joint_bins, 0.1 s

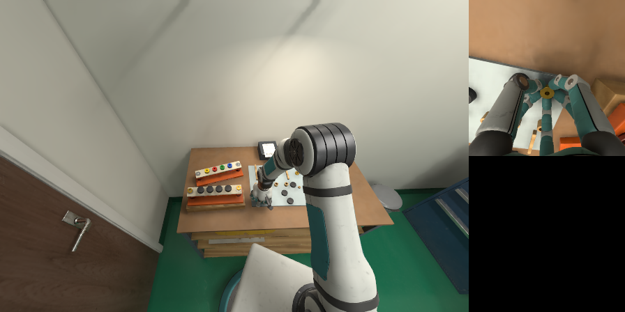R joints -32 44 114 0 22 -41, 452 247 875, -1 0 -100, 29 96 0, 21, tips 0 -18 146, 18 -5 145, 11 15 145, -11 15 146, -17 -6 145. Torso joints 796. Base. Camera 14 219 1738, 60 25 -76, 39 -92 0

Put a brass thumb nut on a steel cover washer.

128 126 129 128 129 128 10 128 128 128 128 128 128 128 128 128 128 128 128 128 128 128 128 128 128 128
